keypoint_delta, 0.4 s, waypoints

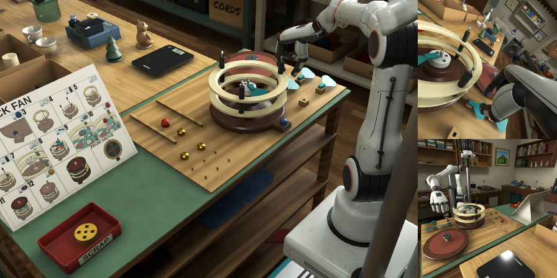R 258 776 1361, -5 100 6, -73 -8 68, 10, tips 21 44 176, 25 88 178, 6 62 105, -14 57 94, -30 56 84. Base. Camera 883, -2 62 78, 100 3 0

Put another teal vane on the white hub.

R496513495504500498497500503t500501500i501500500m498500500r500500500l500500500 B500500500
